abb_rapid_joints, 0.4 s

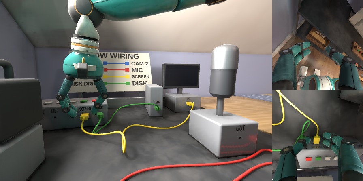R joints 132 48 -96 101 94 -67 -10, 528 -13 847, 19 9 -98, -4 100 8, 34, tips 0 -28 146, 12 23 146, -12 22 147. L joints -24 27 -16 126 -6 -24 147, 237 236 547, 68 -18 -72, 23 -87 44, 40, tips 0 29 145, 12 -28 146, -12 -28 146. Torso joints 355. Base. Camera 178 -33 938, 93 -35 -12, -35 -94 0
T_ROB_R: MoveAbsJ [131.5,47.8,-95.5,101.4,94.2,-67.4,-10.2], vmax, fine, tool0;
T_ROB_R: g_MoveTo 33.7;
T_ROB_R: Set_thumb [0.0,-28.3,145.9];
T_ROB_R: Set_index [11.5,22.6,146.2];
T_ROB_R: Set_middle [-11.5,22.4,146.6];
T_ROB_L: MoveAbsJ [-23.9,27.2,-15.9,126.4,-6.2,-24.4,147.2], vmax, fine, tool0;
T_ROB_L: g_MoveTo 40.1;
T_ROB_L: Set_thumb [0.0,29.3,145.3];
T_ROB_L: Set_index [11.5,-27.7,146.3];
T_ROB_L: Set_middle [-11.5,-28.0,146.5];
Set_torso [355.1];
Set_base [0.0,0.0,0.0];

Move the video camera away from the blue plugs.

T_ROB_R: MoveAbsJ [133.0,47.1,-94.4,102.9,95.2,-68.9,-7.9], vmax, fine, tool0;
T_ROB_R: g_MoveTo 36.1;
T_ROB_R: Set_thumb [0.0,-27.4,145.9];
T_ROB_R: Set_index [11.5,25.9,146.7];
T_ROB_R: Set_middle [-11.5,26.1,146.6];
T_ROB_L: MoveAbsJ [-23.9,27.2,-16.0,126.5,-6.3,-24.4,147.2], vmax, fine, tool0;
T_ROB_L: g_MoveTo 39.8;
T_ROB_L: Set_thumb [0.0,29.2,144.8];
T_ROB_L: Set_index [11.5,-27.5,146.4];
T_ROB_L: Set_middle [-11.5,-27.9,146.9];
Set_base [0.0,0.1,0.0];
